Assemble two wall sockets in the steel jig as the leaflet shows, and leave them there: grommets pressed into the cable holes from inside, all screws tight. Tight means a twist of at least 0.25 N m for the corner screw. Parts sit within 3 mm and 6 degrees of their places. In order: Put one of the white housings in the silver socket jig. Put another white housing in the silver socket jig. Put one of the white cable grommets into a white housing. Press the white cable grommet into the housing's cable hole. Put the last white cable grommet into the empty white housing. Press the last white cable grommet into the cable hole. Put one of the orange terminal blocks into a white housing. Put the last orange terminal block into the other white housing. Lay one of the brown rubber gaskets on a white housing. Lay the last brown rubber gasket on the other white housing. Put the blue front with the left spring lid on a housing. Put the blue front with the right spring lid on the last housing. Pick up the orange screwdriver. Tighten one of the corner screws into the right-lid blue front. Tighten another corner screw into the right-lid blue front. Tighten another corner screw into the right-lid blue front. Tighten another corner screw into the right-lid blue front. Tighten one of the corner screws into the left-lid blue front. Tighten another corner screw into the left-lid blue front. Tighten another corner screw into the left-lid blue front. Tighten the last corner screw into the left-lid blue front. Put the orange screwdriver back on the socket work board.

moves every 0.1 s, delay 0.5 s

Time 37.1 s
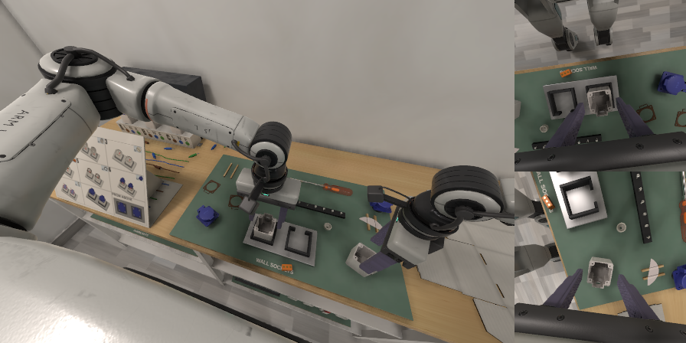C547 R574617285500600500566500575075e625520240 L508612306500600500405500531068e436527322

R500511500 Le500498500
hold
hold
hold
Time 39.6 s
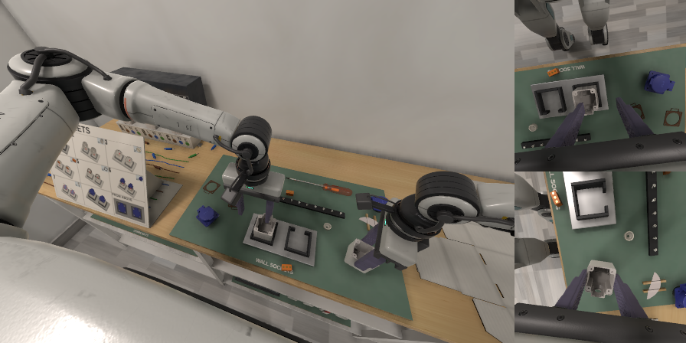C547 R570620287500600500550500587054e625524243 L497612312500600500405500531068e427527321

R467493510500454501500e476497523 L452499525
R467492511501454501500e476498521 L461499520
R467493510501454501500 L478499511
R469496510500457500500 L493500504
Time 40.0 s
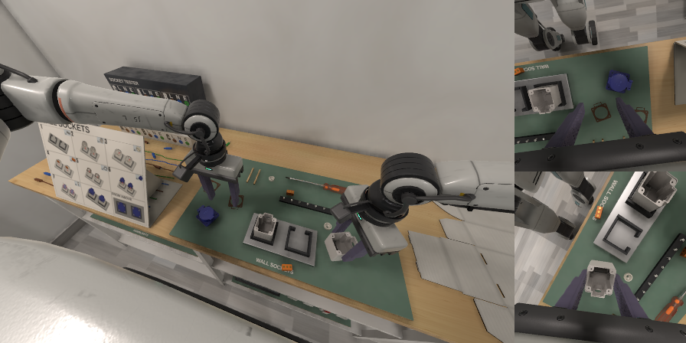C547 R555615291500600500483501599054e617521254 L474611324501600500405501531068e404527312

R480506507500471500500 L500500501
R490514503500486500500
R497511501501495501500
R500504500
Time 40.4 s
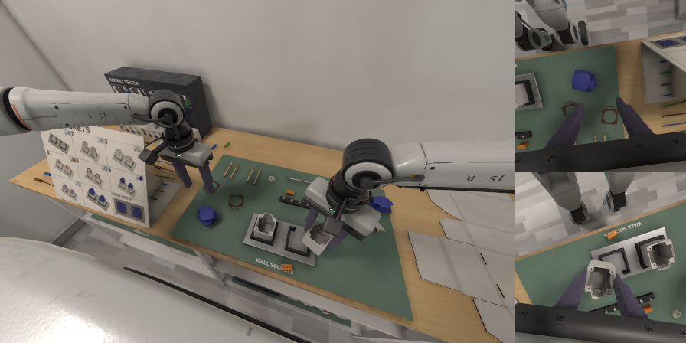C547 R540612296500600500423500564054e606520265 L455611334501600500405501531068e390529301

R501501500500500500500
hold
hold
R500506500
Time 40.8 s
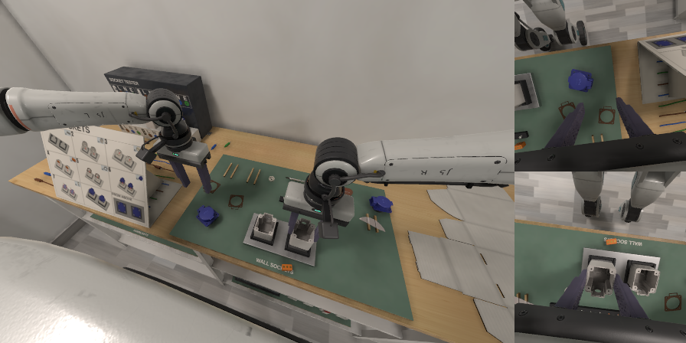C547 R532615298500600500405500532054e598523271 L454611335500600500405500531068e389529300

R500513500500499500500
R500516500
R500514501
R500508500
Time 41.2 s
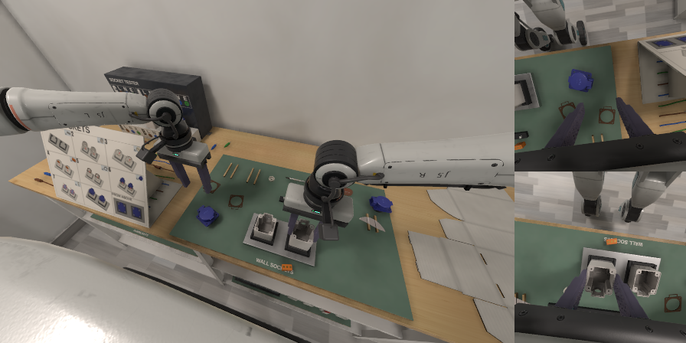C547 R532616298500600500405500531054e598524271 L454611335500600500405500531068e389529301

R500502500
hold
hold
R500501500500500500514
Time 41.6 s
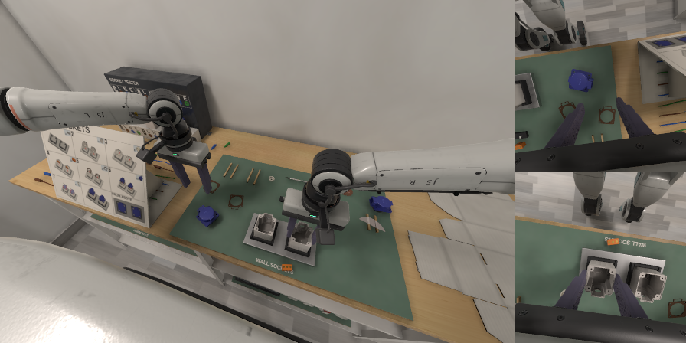C547 R532621298500600500405500530054e598526272 L454611335500600500405500531068e389529301

hold
hold
hold
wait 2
R500494500
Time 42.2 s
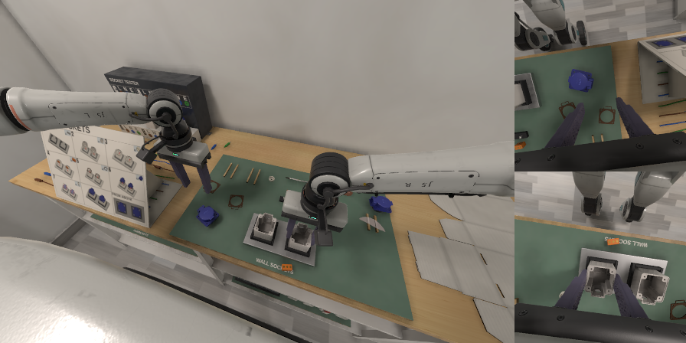C547 R532622298500600500405500531054e597527273 L454611335500600500405500531068e389529301

R500484500
R500478500
R500478500e502485496
R500484500
R500493500
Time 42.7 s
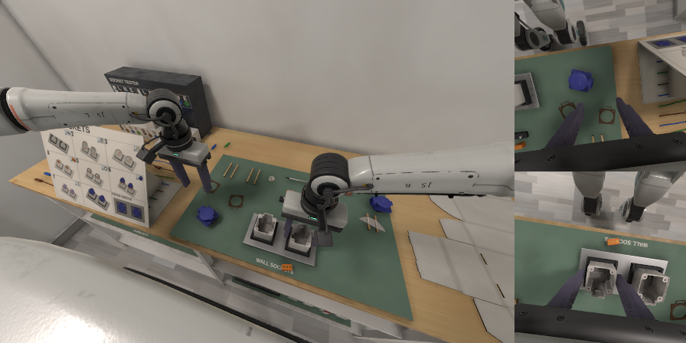C547 R532622298500600500405500531068e597527273 L454611335500600500405500531068e389529301

hold
hold
R515501506489508507469
R530503512478517514500
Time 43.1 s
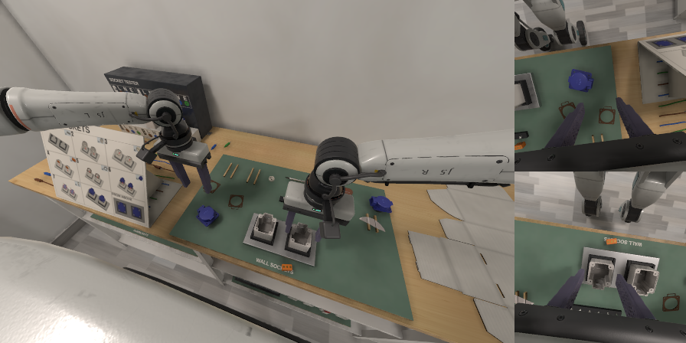C547 R532613299500600500405500531068e598522271 L454610335500600500405500531068e389529301

R537503516474520517500
R536502516474520517500
R531503515477518515500
R526506514481514512500
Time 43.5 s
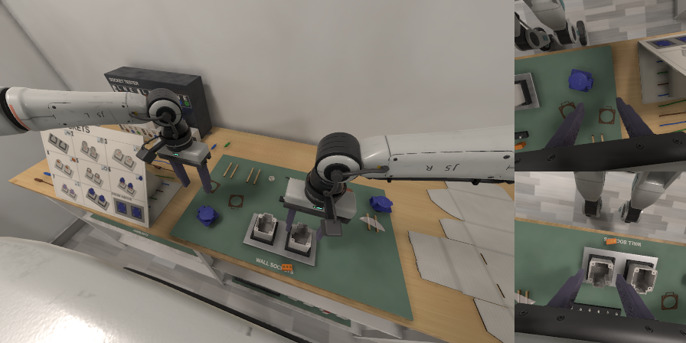C547 R533613299499600498405500532068e598521271 L454610335500600500405500531068e389529301

R523508513483512510500
R520511512485511509500
R512523507491507505500
R505531503497503501500
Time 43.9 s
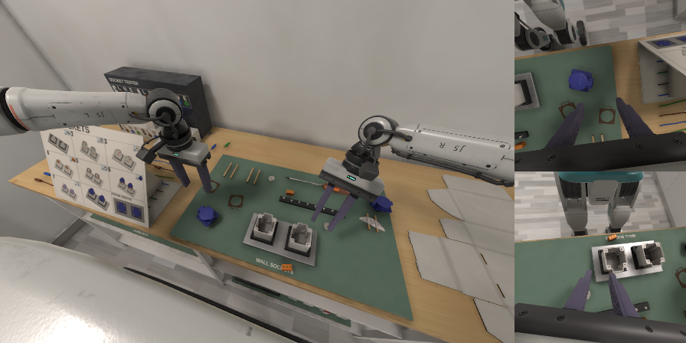C547 R549613305469588465420495560037e607534266 L454610335500600500405500531068e389529301

R502522501500501499500
hold
hold
hold
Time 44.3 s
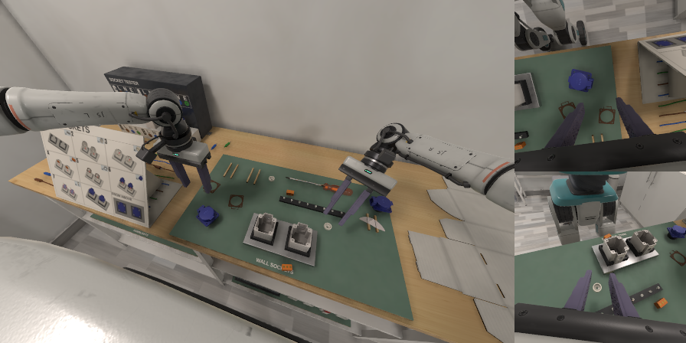C547 R558618310448571453432499573037e601547270 L454610335500600500405500531068e389529301

hold
R500507500
R499513500
R499514500
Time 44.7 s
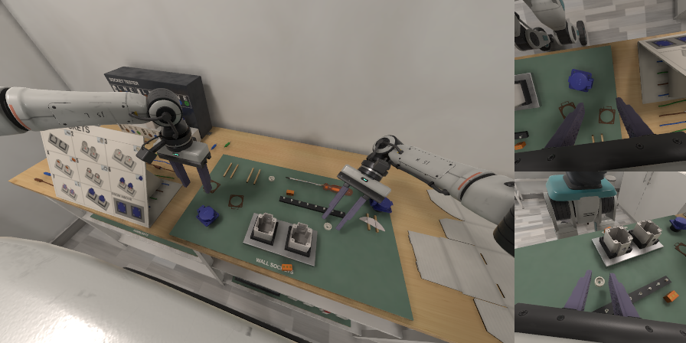C547 R558625310447570452433500574037e597553271 L454610335500600500405500531068e389529301

R500511500
R500507500
hold
hold
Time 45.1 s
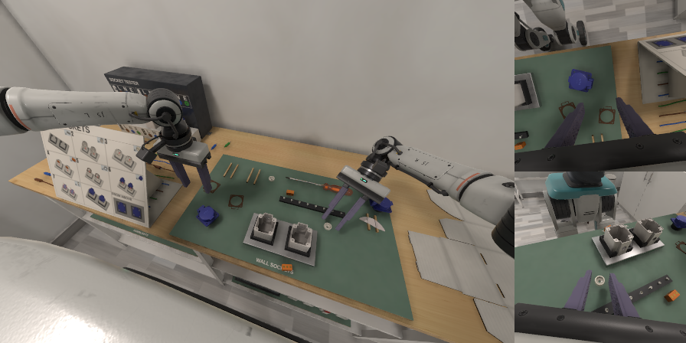C547 R558627310447571453433500574037e596553272 L454610335500600500405500531068e389529301

R500499500500500500496
hold
hold
hold
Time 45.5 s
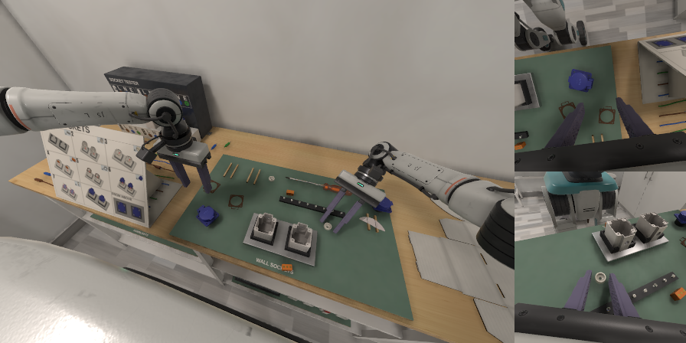C547 R558631310447571453433500574037e594556272 L454610335500600500405500531068e389529301

hold
R500500500500500500496
hold
R500500500500500500496
hold
